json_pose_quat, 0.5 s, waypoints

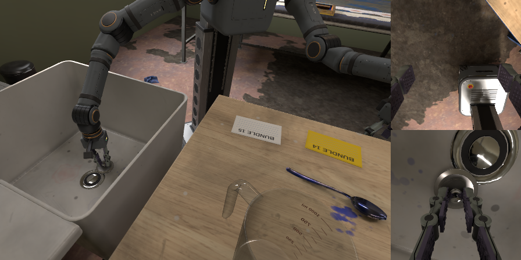R 266 -641 37, 4 -1 -100, -26 -96 0, 20. L 641 215 239, 0 0 -100, 0 -100 0, 106. Camera 883 -523 717, -67 29 -68, 36 93 5
{"right": {"position": [0.266, -0.641, 0.037], "rotation": [0.002, 0.991, -0.133, 0.020], "gripper": 0.020}, "left": {"position": [0.641, 0.215, 0.239], "rotation": [0.001, -1.000, 0.000, 0.001], "gripper": 0.106}}

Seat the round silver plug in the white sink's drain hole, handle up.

{"right": {"position": [0.292, -0.673, 0.076], "rotation": [0.004, 0.984, -0.177, 0.020], "gripper": 0.000}}
